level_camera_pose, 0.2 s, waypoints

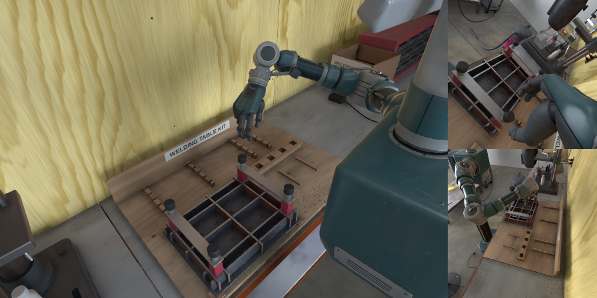R 59 480 698, -1 100 0, -55 -1 -83, 55, tips 14 11 124, 25 82 126, 5 82 126, -10 41 63, -21 39 57. Base. Camera 749, -4 62 79, 100 6 0
R515620424499600500445499417055t500500500i500500500m500500500r500500500l500500500 B500500500

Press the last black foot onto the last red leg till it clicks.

R521617425500600499445499417057t500499500m500501500r500500502l500500501
